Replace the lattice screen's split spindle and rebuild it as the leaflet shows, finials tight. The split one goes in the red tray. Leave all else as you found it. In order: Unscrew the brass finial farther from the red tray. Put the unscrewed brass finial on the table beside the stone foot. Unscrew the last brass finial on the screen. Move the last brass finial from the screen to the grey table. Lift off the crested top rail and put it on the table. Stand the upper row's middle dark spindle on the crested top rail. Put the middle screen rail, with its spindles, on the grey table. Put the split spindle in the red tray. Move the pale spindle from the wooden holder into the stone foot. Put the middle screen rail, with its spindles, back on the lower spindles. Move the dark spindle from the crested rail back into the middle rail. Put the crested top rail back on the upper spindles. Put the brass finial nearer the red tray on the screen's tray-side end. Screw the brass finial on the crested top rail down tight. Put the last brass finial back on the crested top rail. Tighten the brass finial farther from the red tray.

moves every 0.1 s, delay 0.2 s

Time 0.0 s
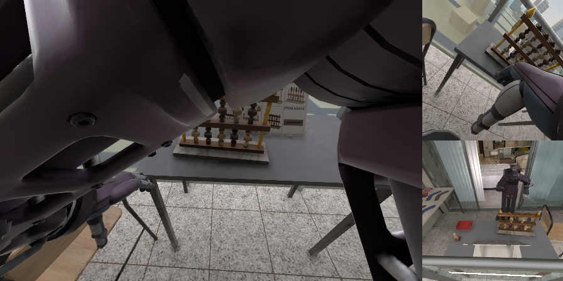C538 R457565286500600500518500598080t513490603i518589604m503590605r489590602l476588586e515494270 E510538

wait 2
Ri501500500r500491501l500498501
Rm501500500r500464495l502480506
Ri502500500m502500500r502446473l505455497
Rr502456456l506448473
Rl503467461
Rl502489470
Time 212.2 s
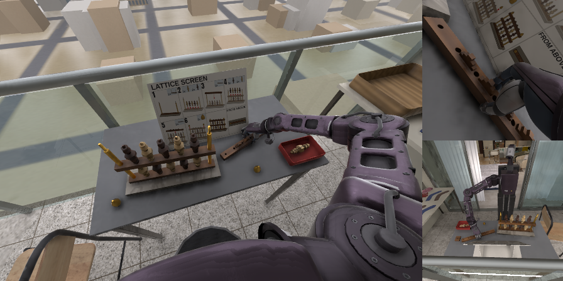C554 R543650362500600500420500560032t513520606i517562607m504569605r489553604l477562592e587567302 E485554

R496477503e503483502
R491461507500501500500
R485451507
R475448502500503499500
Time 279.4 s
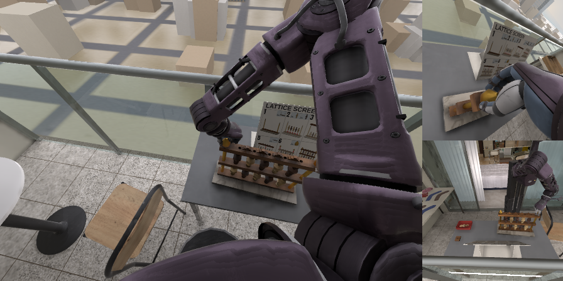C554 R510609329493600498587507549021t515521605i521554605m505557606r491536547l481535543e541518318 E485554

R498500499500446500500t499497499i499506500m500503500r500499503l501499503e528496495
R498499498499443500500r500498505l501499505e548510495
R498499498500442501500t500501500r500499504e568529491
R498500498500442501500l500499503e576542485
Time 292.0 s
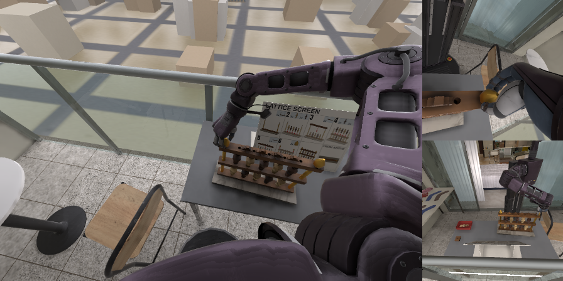C554 R510609329508600504415509448021t512522604i520555605m505556605r492535548l482534543e575538313 E485554

R499500499500547501500t505532486i498484494m499483492l500501500
R498500499500544500500t505530487m500483493r499501499e514503489
R498500499500543500500t504527489i498486495m501484494e513520491
R499500500501545500500t504524491i498489497m500487496e510525494
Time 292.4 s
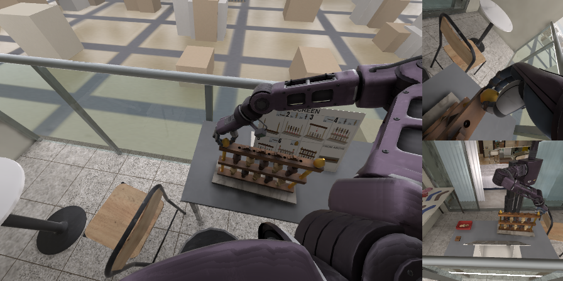C554 R510609329508600498402508516019t512524604i520554605m504556605r492536548l482535543e585537305 E485554

R500500500501548499500t504520494i498491498m499489497
R499501500501553499500t503514496i498494498m500492497
R499501500501555500500t502509498i498494499m500493498
R499501500501557500500t501507498i498496498m500494498e465493527
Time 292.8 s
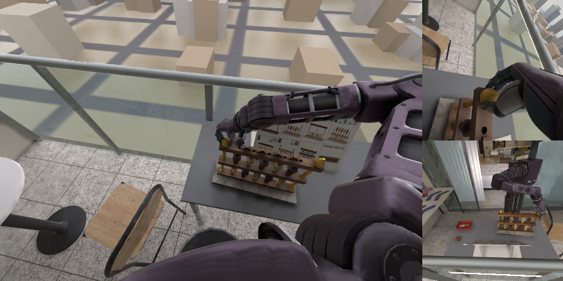C554 R510609329505600493434509574020t513524604i521555606m505557606r491536547l482535543e588544304 E485554

R499501499500556500500t501507499i499496499m500495499e449467531
R499501499500556499500t501510497i499494498m500492497r500500501e434446529
R500500499500557498500t502517495i499491498m500489496e428444520
R501500499500559498500t503524491i498488496m500486494e430454511
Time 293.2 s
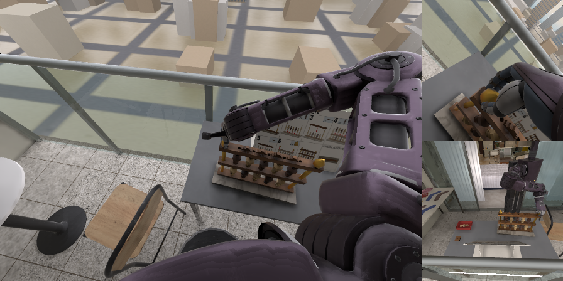C554 R509609329497600491508509599021t513522605i520555605m505557605r491536547l482535543e574541314 E485554

R501500498500558498500t503526490i498488496m499485494e436462502
R501499498500548498500r500500499e448470497
R500499498500525499500t503525491m499486495
R500499498500508500500t503524491
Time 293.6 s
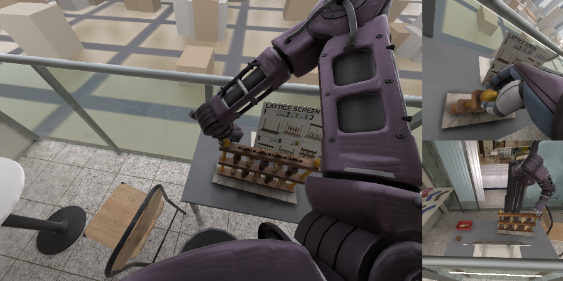C554 R510609329493600495579508561019t513523604i520554605m505556605r491536548l482535543e547521319 E485554

Rt502522493i498490497m500488496
Rt501519494i498492498m500490497
Rt500511497i499495499m500495498
Rt500501500i500499500m500499500
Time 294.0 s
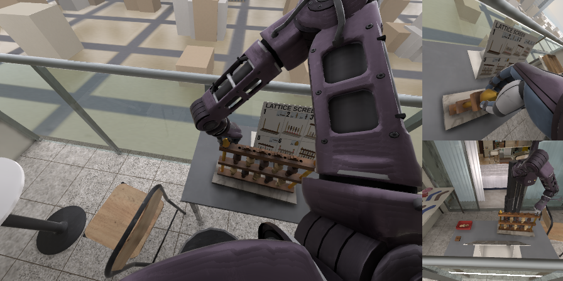C554 R510609329492600496587508549019t514523605i520554605m505556605r491536547l482535543e540517318 E485554

R500500498500498500500t500498500i500501500m500502500
R499500498500496500500t500496500i500503500m500504500
R499500498500486500500t499493500i500508500m500508500r500500501l500500501e501495498
R499499499500465500500i500509500
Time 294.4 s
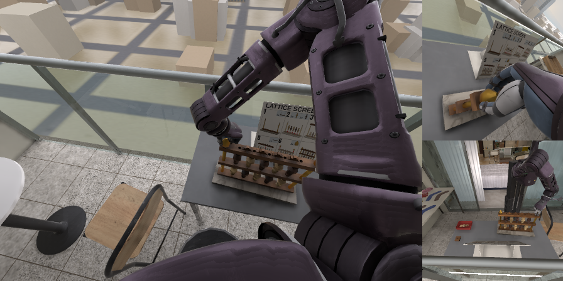C554 R510609329493600496586508550023t515520605i520556605m505557606r491536547l482535543e540517318 E485554

R499499499500449500500t499496500i500506500m500503500r500498505l501498505
R498500498500444500500i500502500r500499503l500499503e545510496
R498500498500443500500t499500500r501498504e567529495
R499500498500442501500i500499500r500499503l500500501e579542487
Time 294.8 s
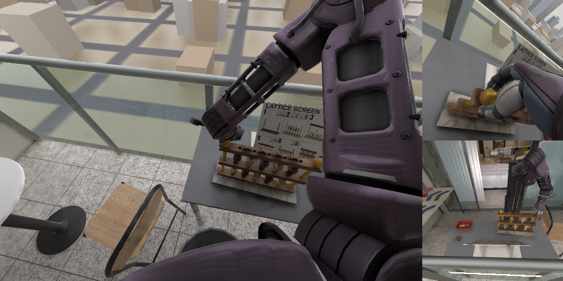C554 R510610329496600492548509587037t514515605i520564605m505564606r491535550l482534546e545515317 E485554

R500499499500443501500r500499503e575545478
R499499499501444501500r500500503l501499503e563542473
R499499499501447501500e544526475
R499500499500450501500
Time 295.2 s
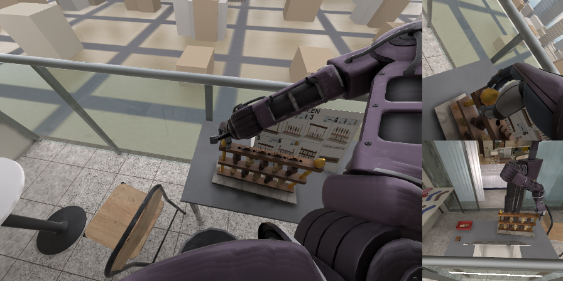C554 R509609329503600491466509594036t513514605i520564605m505563606r492533554l482533548e573530312 E485554

R499500499500453501500
R499499500500457501500
R499499501500463501500e499499500
R498499501500465501500e504518501
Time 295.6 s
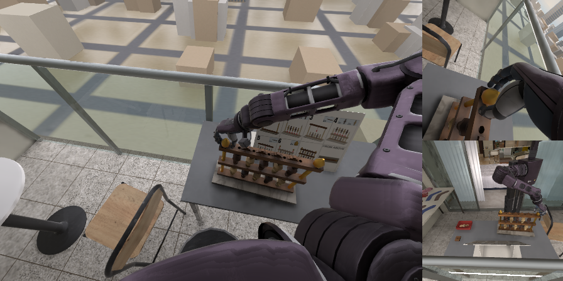C554 R510610328508600495413509548036t513514605i520563605m505563606r492533556l482533550e584534305 E485554

R500500499500461500500e506531502
R501500498500454500500
R500500498500448500500
R498499499500444501500
